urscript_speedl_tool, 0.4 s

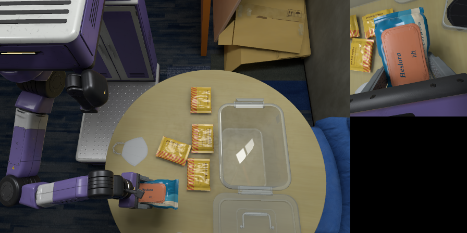R -157 1050 125, 40 92 1, -3 2 -100, 79. Camera 1209, -5 92 38, 100 6 0

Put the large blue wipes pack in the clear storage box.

speedl(in_tool([0.178, -0.061, -0.111, -0.22, 0.14, 0.73]), a=5)
rq_move(79)
